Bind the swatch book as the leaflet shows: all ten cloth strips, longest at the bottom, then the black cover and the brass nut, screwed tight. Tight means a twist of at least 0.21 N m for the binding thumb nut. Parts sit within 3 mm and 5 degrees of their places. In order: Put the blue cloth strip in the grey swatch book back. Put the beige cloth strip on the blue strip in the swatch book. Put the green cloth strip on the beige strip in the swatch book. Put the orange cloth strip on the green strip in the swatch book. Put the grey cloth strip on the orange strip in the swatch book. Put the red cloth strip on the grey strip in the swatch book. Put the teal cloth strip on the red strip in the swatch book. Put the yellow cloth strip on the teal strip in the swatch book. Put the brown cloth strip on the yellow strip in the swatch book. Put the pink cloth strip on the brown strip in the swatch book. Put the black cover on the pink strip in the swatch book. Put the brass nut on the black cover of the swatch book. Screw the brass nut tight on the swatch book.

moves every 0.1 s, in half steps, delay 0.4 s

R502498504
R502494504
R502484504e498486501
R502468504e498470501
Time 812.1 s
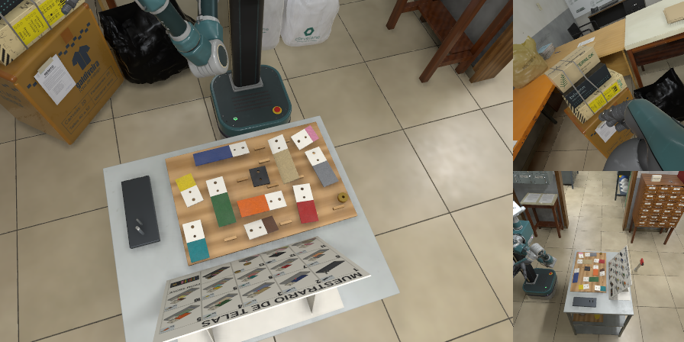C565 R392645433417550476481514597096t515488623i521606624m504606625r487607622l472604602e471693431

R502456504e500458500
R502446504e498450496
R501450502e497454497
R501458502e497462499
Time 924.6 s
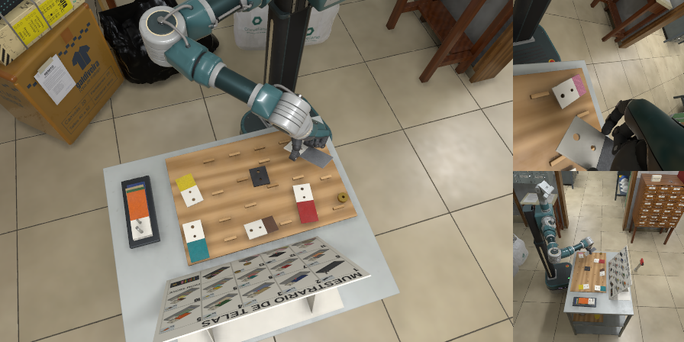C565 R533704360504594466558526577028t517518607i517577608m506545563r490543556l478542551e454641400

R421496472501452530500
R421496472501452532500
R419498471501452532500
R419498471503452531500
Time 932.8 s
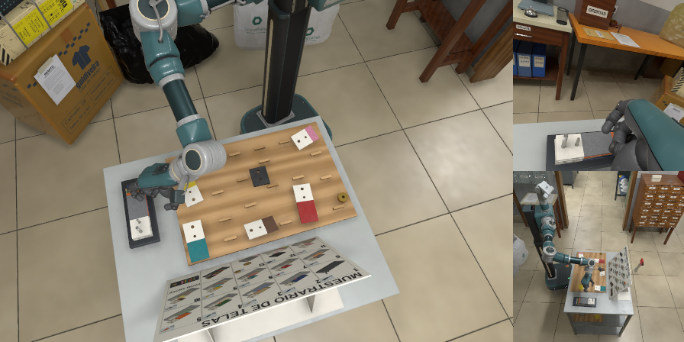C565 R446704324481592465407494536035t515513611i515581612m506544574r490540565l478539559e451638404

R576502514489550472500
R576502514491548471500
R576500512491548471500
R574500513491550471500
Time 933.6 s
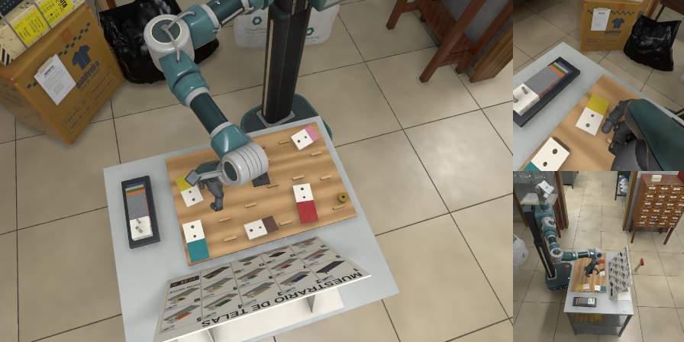C565 R481704329487591460467534588035t515513611i515581612m506544574r490540566l478539559e458646395

R575500515495550469500
R575502515495550469500
R576502512497548469500
R574502513499548470500
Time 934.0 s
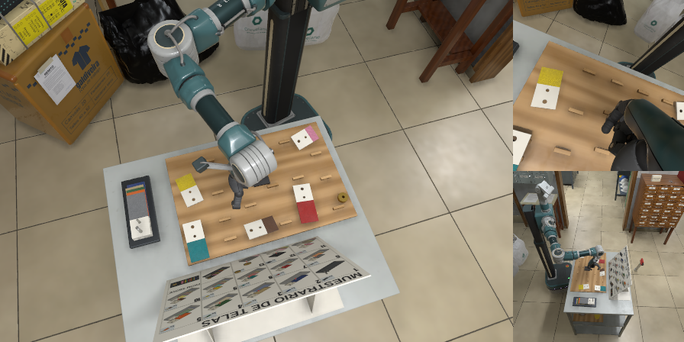C565 R495704331491591460504541591035t515513611i515581612m506544574r490540566l478539559e459645394

R573502511505550472500
R572502509512548473500
R570506508518548477500
R567510507522548481500
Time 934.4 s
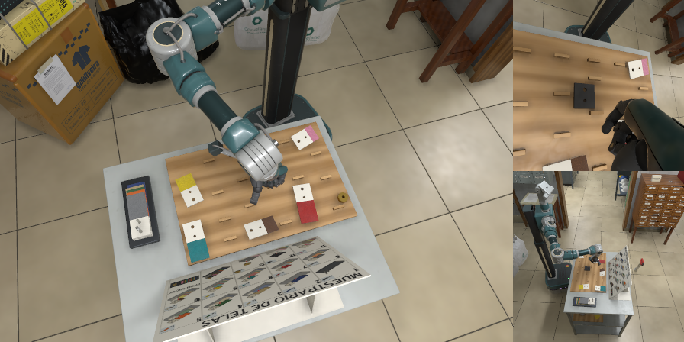C565 R513705333497592461550535579035t515513611i515581612m506544574r490540566l478539559e458645395

R564520506526548484500
R560532506528548489500
R549550506528548494500
R536562506525544497500
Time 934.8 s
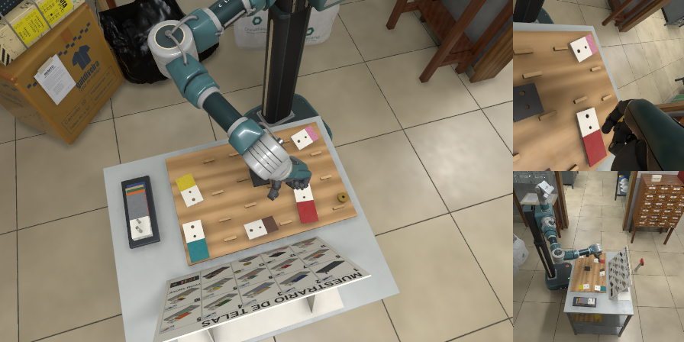C565 R527706335500596472577518561035t515513611i515581612m506544574r490540566l478539559e461648393

R520564504517534499500
R510556502507524501500
R503534503503512501500
R502510504
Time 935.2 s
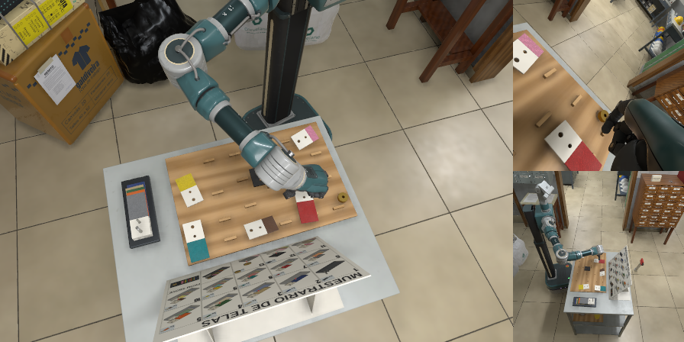C565 R539717337500600495596501527035t515513611i515581612m506544574r490540566l478539559e465654389

hold
hold
R499514503
R499528503
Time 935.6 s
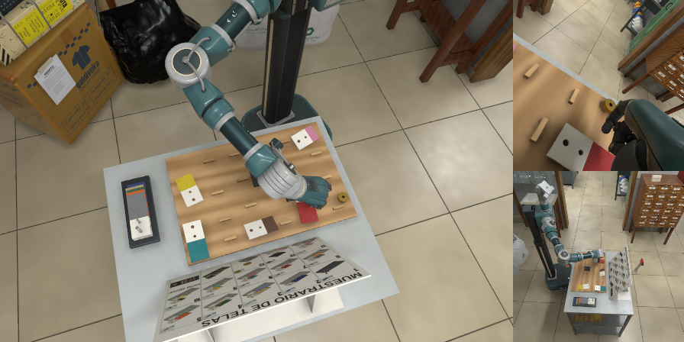C565 R540725337500600500599500517035t515513611i515581612m506544574r490540566l478539559e466657389

R499532503
R499528503
hold
R501504502
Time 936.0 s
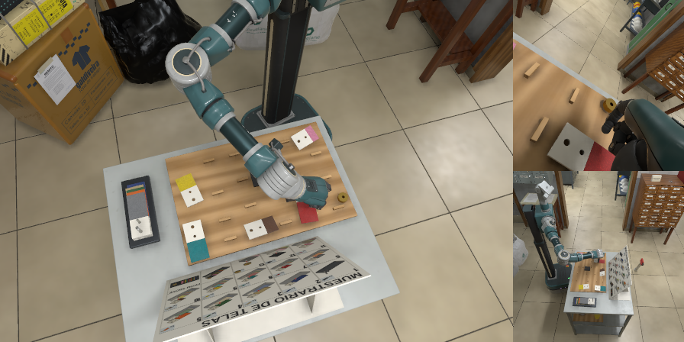C565 R540727337500600500599500517035t515513611i515581612m506544574r490540566l478539559e467658389

R501498502
hold
Rt501502496i501498496
R501502502t501505495i501495495
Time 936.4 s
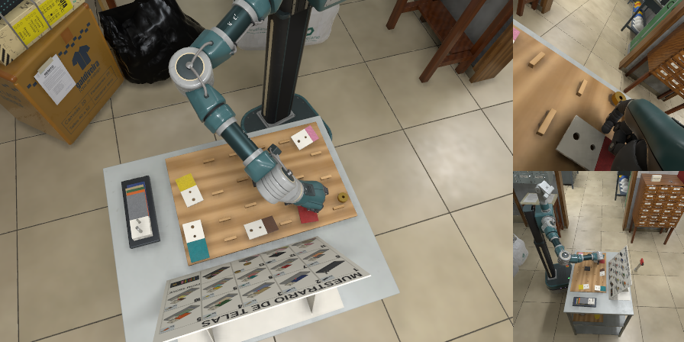C565 R540732337500600500599500517035t515513611i515581612m506544574r490540566l478539559e468660389

R501504502
Rt500505498i500496499
R502500504t500505499i500495500
Rt500502500i500498500
Rt500504499i500496499m500500498r500501498l501500498
R501494502t500506498i501494498m500500497r500500497
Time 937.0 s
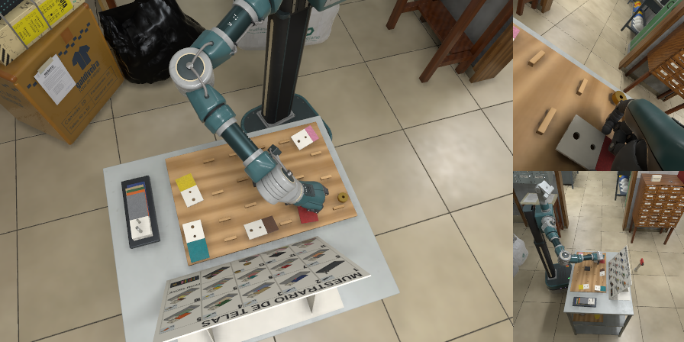C565 R540733336500600499599500517028t516517607i516577607m506544574r490540566l478539559e468660389

R501486502m500500497r500500497l501501497
R501476502i501493498m500500497r500500497
R499470503m500500497r500500497l501500498
R499468503m500500497r500500497l500500498
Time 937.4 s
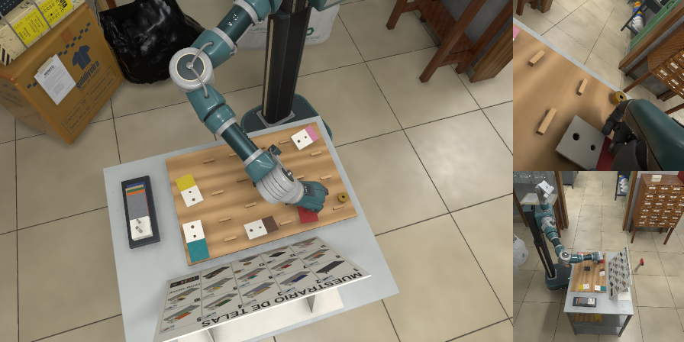C565 R540733337500600500599500517028t516517607i516577608m506544573r490540565l479539558e468660389

R502472504
R502482504m500500497r500501497l500500498
hold
R501498502m500500497r500501498l500501498
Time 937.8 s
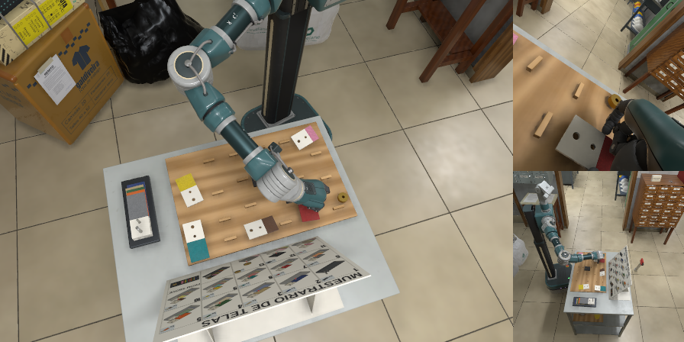C565 R540728337500600499599500517028t516518607i516577608m506544569r490540561l479540555e466658389

hold
Rm500501498r500501498
Rl500501499
R501484502t500508498i502490497r500502499
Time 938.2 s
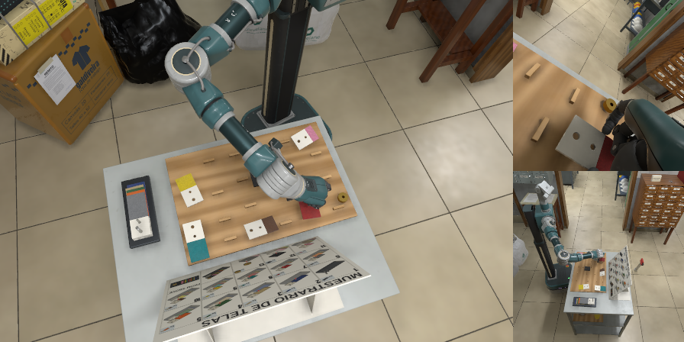C565 R540725337500600500599500517028t516518607i516577608m506544565r490541558l478540553e466657389

R501456502498496501500t500510497i502488496
R493434503491484500500
R479426503479470498500t500511497
R466436502474460501500m500500499
R452458502471454504500
